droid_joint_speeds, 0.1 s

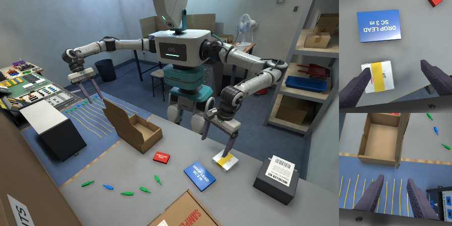R joints 103 40 -100 59 -53 81 -69, 600 -225 233, 6 50 -87, 100 -8 3, 52. L joints 46 79 -47 101 86 -81 4, 440 432 93, 15 -12 -98, -26 -96 8, 112. Torso joints 359. Base. Camera 900 610 660, -58 -54 -60, -62 78 -11

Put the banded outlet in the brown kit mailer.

[-0.04, 0.01, 0.03, -0.02, 0.03, -0.03, -0.05, 0.59, -0.29, 0.35, -0.09, -0.14, 0.01, 0.49, -0.44, 0.12, 0.000, 0.000, 0.000, 0.00]
